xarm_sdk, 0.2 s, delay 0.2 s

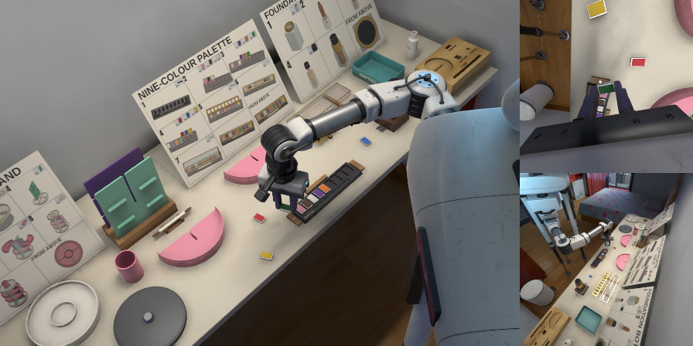R 435 434 846, 0 1 -100, 33 94 1, 29. Base. Camera -369 347 1909, 65 11 -75, 4 -99 -11
arm.set_servo_cartesian([434.7, 434.0, 845.7, 179.6, -0.1, 160.6])
arm.set_gripper_position(223)
base.move(0.0, 0.0, 0.0)

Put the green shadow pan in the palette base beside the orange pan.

arm.set_servo_cartesian([507.1, 359.2, 834.4, 179.9, 0.0, 142.4])
arm.set_gripper_position(163)
base.move(0.0, 0.1, 0.0)
